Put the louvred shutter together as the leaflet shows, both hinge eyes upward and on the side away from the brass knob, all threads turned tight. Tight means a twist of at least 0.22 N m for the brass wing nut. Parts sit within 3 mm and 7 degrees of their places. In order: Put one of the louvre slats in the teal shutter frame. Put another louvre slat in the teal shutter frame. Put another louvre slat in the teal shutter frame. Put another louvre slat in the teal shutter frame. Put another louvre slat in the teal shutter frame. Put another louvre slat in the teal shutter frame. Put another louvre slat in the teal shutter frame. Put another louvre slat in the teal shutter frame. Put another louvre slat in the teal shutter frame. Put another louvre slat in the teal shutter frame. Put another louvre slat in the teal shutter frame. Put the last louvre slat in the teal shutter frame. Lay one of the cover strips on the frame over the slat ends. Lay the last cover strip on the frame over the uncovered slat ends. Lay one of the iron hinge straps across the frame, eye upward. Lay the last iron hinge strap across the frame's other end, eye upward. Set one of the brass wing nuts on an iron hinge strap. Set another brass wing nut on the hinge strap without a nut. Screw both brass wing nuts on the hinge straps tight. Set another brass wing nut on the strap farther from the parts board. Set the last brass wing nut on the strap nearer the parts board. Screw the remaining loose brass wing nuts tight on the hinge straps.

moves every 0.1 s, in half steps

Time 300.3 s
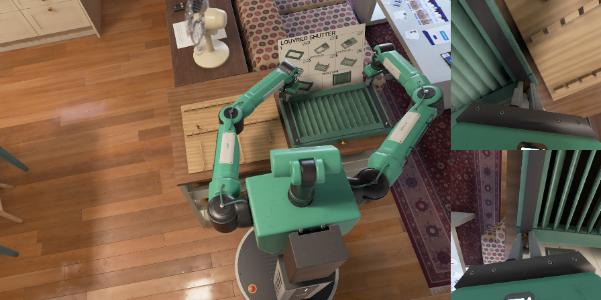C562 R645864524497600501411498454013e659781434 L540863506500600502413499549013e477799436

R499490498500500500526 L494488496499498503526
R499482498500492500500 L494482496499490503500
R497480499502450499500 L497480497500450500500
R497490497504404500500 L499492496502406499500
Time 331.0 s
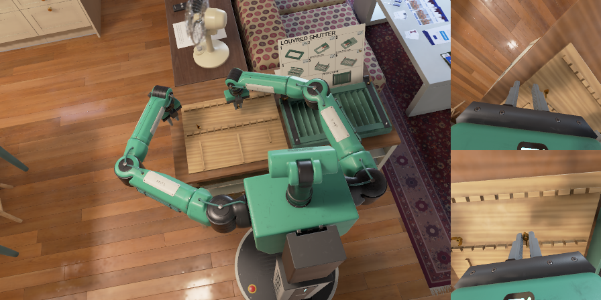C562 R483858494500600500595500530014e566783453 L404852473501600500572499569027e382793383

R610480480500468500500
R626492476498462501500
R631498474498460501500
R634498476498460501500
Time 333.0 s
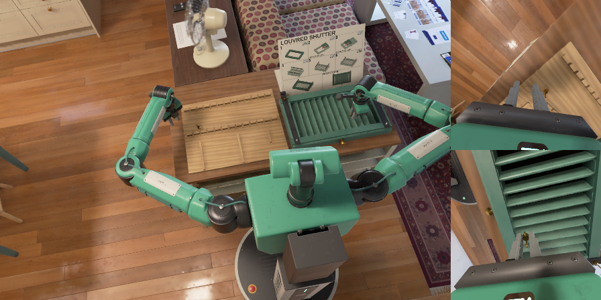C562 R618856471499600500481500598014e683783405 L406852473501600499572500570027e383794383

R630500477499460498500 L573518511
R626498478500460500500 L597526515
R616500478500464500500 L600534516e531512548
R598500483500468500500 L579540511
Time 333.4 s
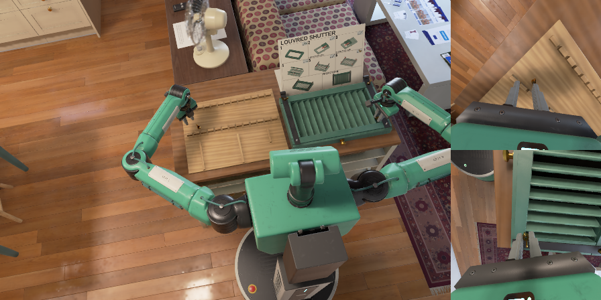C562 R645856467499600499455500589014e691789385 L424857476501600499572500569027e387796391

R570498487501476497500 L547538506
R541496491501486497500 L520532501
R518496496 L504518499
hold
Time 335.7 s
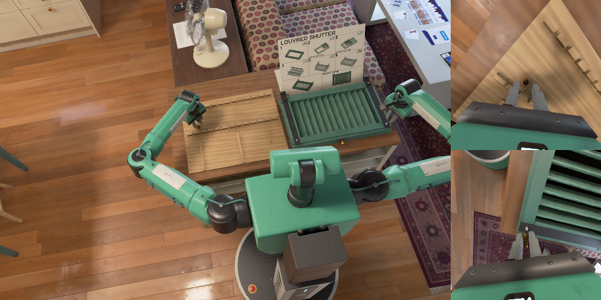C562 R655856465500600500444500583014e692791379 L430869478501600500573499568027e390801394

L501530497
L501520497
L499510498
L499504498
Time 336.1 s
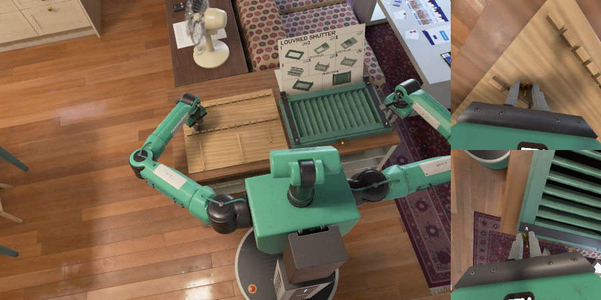C562 R655856465500600500444500583014e692791379 L430874478501600500573499568027e390803394

hold
L499498498500502500473
hold
hold
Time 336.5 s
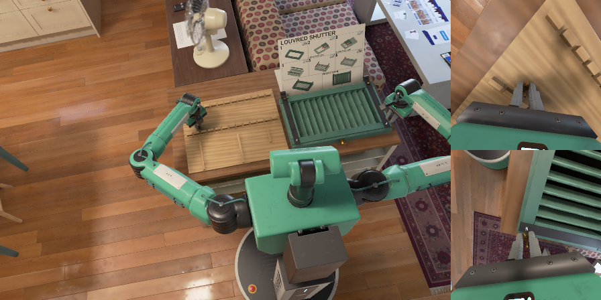C562 R655856465500600500444500583014e692791379 L430874478501600500574499567014e391803394

hold
hold
hold
L499478498
L501454497
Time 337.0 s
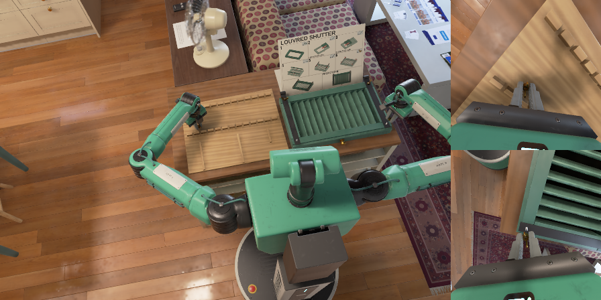C562 R655856465500600500444500583014e692791379 L430871478501600500574499567014e390803394

L505424496
L514410493500502500500
L540424487500506500500
L571452480500510500500e511476519
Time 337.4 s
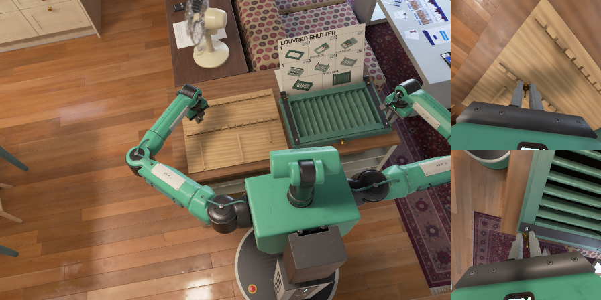C562 R655856465500600500444500583014e692791379 L437856476501600500576499565014e390797394

L601476473500514500500
L618490468500516500500
L626498466500518500500
L626500466499518498500
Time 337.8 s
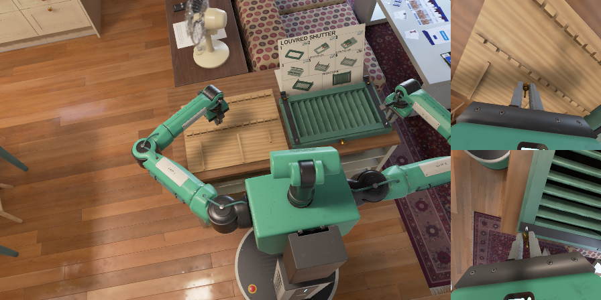C562 R655856465500600500444500583014e692791379 L462854469500600501583499555014e395795401

L626500466499518498500
L626500466499518498500
L627498463500518500500
L627498463500516500500e574502560
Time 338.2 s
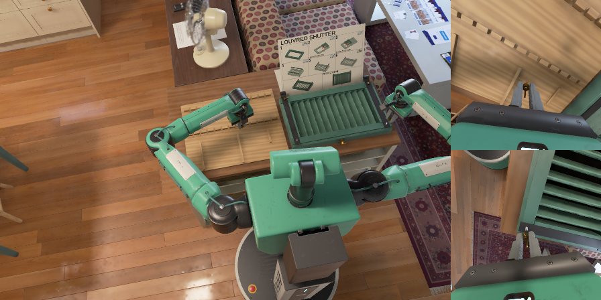C562 R655856465500600500444500583014e692791379 L486854463501600500589500545014e407797413

L626498466500516500500e580496560
L626498466499518498500
L626498466499518498500
L626496466499518498500
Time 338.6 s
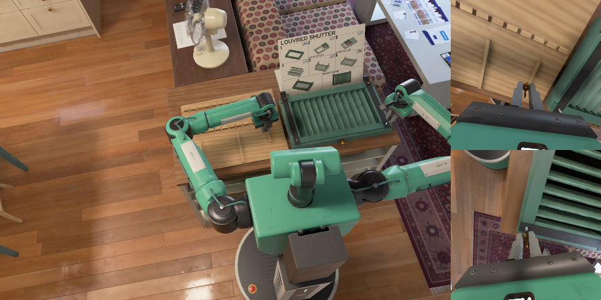C562 R655856465500600500444500583014e692791379 L516854455500600499595500532014e425797425

L623498465500518500500
L623498465502518499500
L614498468501516497500
L596498472501514497500
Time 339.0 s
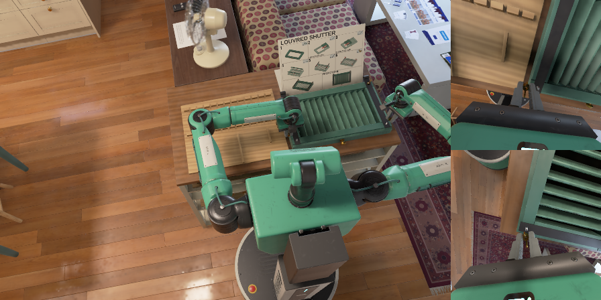C562 R655856465500600500444500583014e692791379 L541854449500600499598500520014e447798433

L565498480499510498500
L539498485
L517498494502502499500
hold
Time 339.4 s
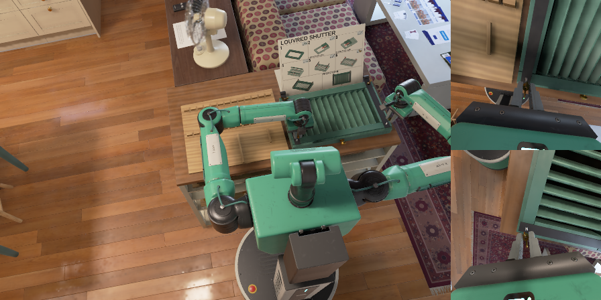C562 R655856465500600500444500583014e692791379 L549854447501600500599500516014e456798435

hold
hold
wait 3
R497510497 L499510498
R495522498 L499524498
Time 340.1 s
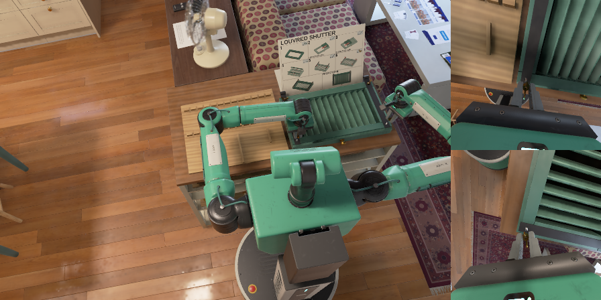C562 R655857465500600500444500583014e692791379 L549855447501600500599499516014e456798435

R495524498 L499528496
R496518500500494500500 L497522497500494500500
R497512497501470502500 L497516497500470500500
R497508497503442501500 L499510498500440500500
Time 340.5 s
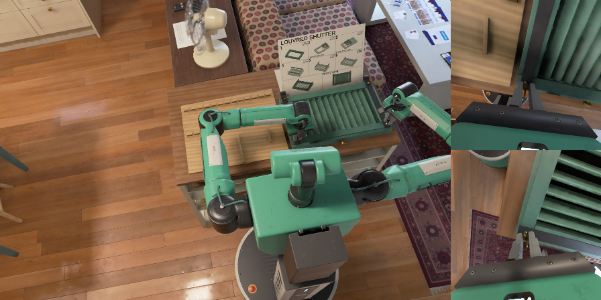C562 R655861465500600499441500581014e692791380 L549860447500600500598500520014e456801435

R499504498503422501500 L499506498500422500500
R499504498503414501500 L499504498500414500500
R499504498503412501500 L497504499500412500500
R497502497502412499500 L497504497500410500500
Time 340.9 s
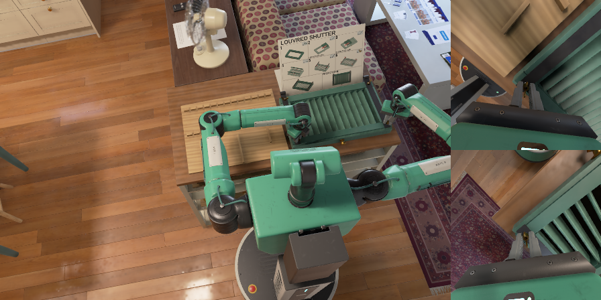C562 R655863465499600501404499528014e692792380 L549862447501600500565500576014e456804435

R497502497502414499500 L497504497500412500500
R497502499503418501500 L499504498500418500500
R499504498501448502500 L499504498500448500500
R499504498 L499504498500480500500
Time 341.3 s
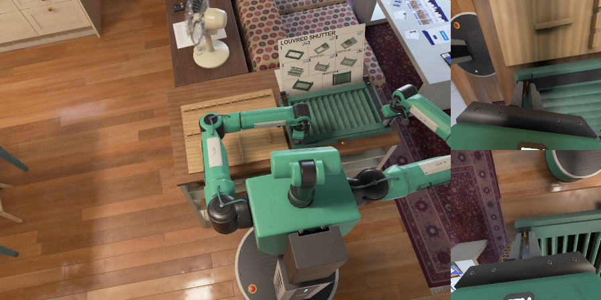C562 R654864465498600500403498477014e692792380 L549863447500600500518500598014e456807434

R499504498500496500500 L499504498
hold
hold
R499504498499552498500 L499504498500550500500
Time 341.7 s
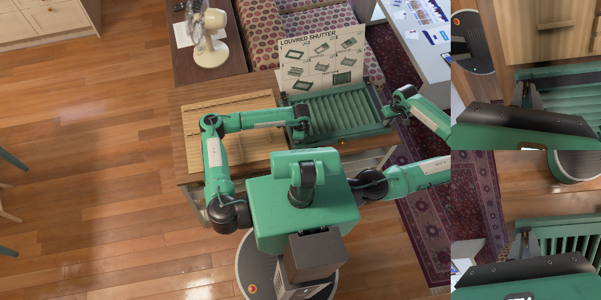C562 R654864465498600500404498473013e692792380 L549863447501600500514500599014e457807434

R499502498497602499500 L497502499500600500500
R499502498497622499500 L497502499500622500500
R499500498497624499500 L497500499500624500500
R499500498497624497500 L497500499500626500500
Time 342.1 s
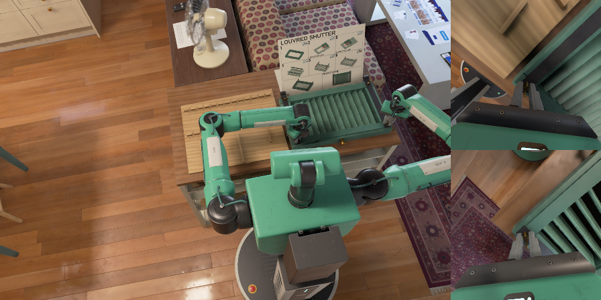C562 R654864465499600500413499550014e692792380 L549863447501600500580500560014e456804435

R499500498497624497500 L497500499500624500500
R499500498497626497500 L497498499500624500500
R499500498497624497500 L497498499502622499500
R499500498497624497500 L497498499502622499500
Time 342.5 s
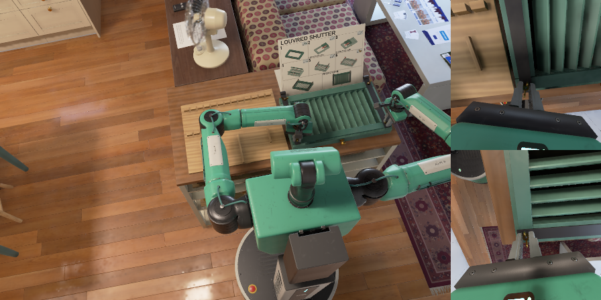C562 R654864465500600499485501599013e692792381 L549863447500600499596500473014e457801435

R499500498499624498500 L497498499500620500500
R499500498499624498500 L497498499500622500500
R499500498497626497500 L497498499500622500500
R499500498497626497500 L497498499500622500500
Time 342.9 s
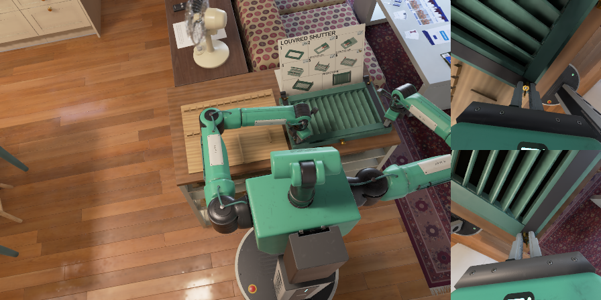C562 R654864465499600498568502574013e692792382 L549863447500600500539500408014e457799435

R499500498497624499500 L497498499500622500500
R499500498497624499500 L497498499500622500500
R499500498497624497500 L497498499500622500500
R499500498497624497500 L496498500500622500500
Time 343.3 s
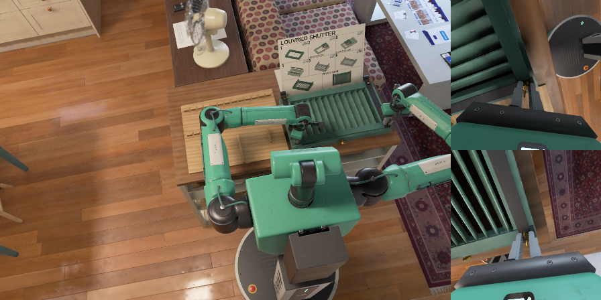C562 R654864465498600497600502494013e692792382 L549863447500600500453500412014e457797436

R499500498497624497500 L496498500500622500500
R499500498497624497500 L498498501500622500500
R499498498497626497500 L498498501500622500500
R499500498497624497500 L498498501502622499500
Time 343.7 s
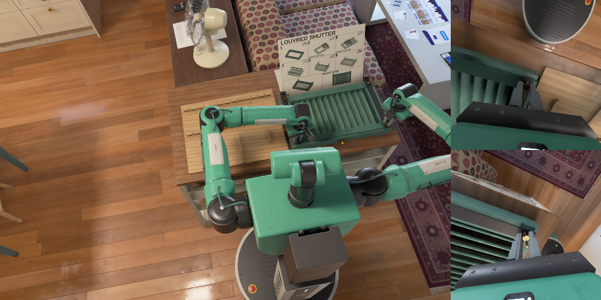C562 R654864465497600498556500417013e692792381 L549863447500600500402500482014e457796436

R499500498497622499500 L498498501502622499500
R499500498497624499500 L498498501502622499500
R499500498497624497500 L498498501500622500500
R499500498497622497500 L498498501500622500500
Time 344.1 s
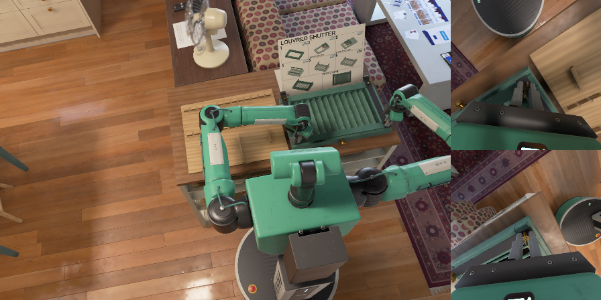C562 R654864465496600500481499402013e692792380 L549863447500600500418500557014e457795436

R499500498497612497500 L498498501502612499500
R499498498497572499500 L498498501502572499500
R499498498498528501500
hold
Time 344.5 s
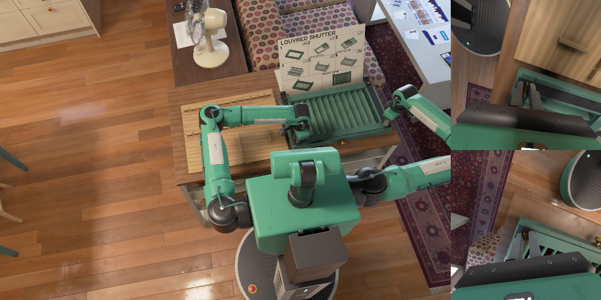C562 R654864465497600500425498434013e692792380 L549863447501600500469500595014e457794436

hold
R499498498500498500526 L498496501502500499526
R499498498500490500500 L498496501502492499500
R497498499502450499500 L498496501500450500500
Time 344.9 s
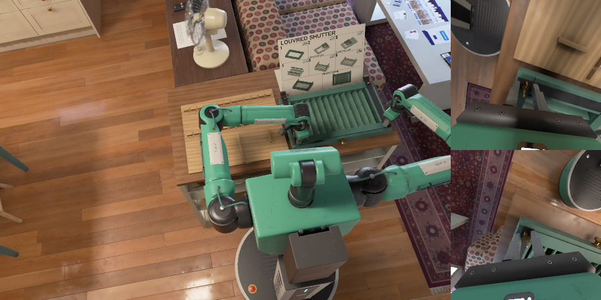C562 R655864465497600500427498432034e692792380 L549863447501600500468500595038e457794436

R497496499503406501500 L499498496500404500500
R497496499503382501500 L499498496500382500500
R499498496503378501500 L499498496500378500500
R499498496503380501500 L499498498500378500500
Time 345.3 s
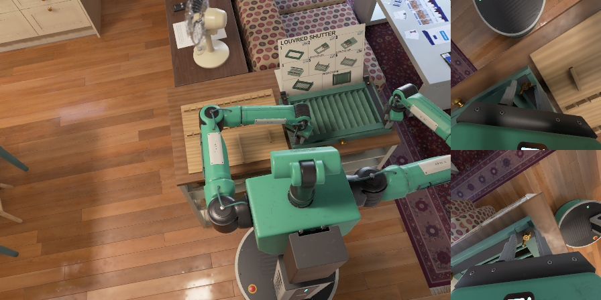C562 R654864465497600499495498400039e692792381 L549863447500600500411500545040e457795436

R499496498503378503500 L499498498500378500500
R499496498503378503500 L497498499500378500500
R499498498504378500500 L497498497500378500500
R499498496504378500500 L497498497500378500500
